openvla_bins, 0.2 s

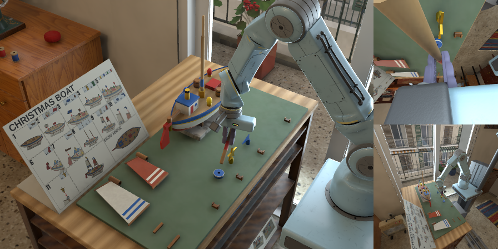R 123 46 1390, -7 87 48, 94 22 -26, 10. Base. Camera 1054, 0 -76 -65

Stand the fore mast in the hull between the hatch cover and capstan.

130 96 145 159 118 108 0 128 128 128
